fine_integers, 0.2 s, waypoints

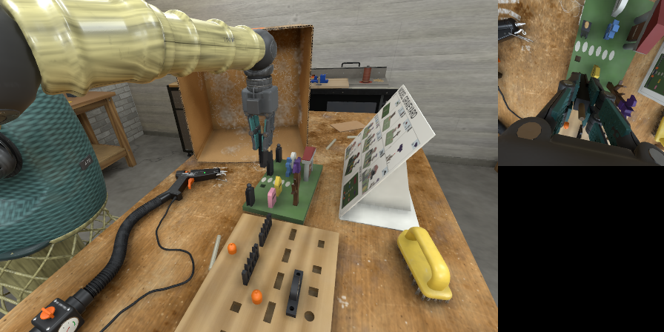R 753 -73 196, -1 0 -100, 88 -47 0, 15. Base. Camera 706 -678 479, 0 86 -51, 100 -5 -8
75289,-7293,19607,-26890,-16192,74,1519,0,0,0

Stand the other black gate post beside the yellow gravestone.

74985,-5230,19320,-26863,-16186,43,836,1,0,1
